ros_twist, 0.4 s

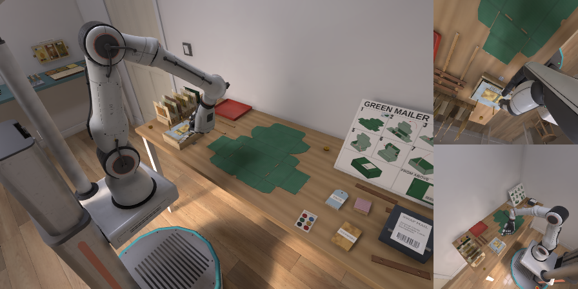R 478 93 148, 2 92 -39, -13 -39 -91, 0, tips 21 51 177, 23 83 178, 8 60 102, -14 58 90, -31 56 81. Base. Camera -144 -701 749, 55 58 -60, 66 -74 -10

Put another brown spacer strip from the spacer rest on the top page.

twist: {linear: {x: 0.000, y: 0.000, z: 0.000}, angular: {x: 0.00, y: 0.00, z: 0.00}}
gripper: {position: 0.045}
thumb: {thumb_x: 0.000, thumb_y: -0.096, thumb_z: 0.008}
index: {index_x: -0.002, index_y: 0.103, index_z: 0.008}
middle: {middle_x: 0.001, middle_y: 0.004, middle_z: 0.006}
ring: {ring_x: 0.000, ring_y: -0.003, ring_z: 0.006}
little: {little_x: -0.001, little_y: -0.001, little_z: 0.003}
cmd_vel: {linear: {x: 0.000, y: 0.000}, angular: {z: 0.000}}
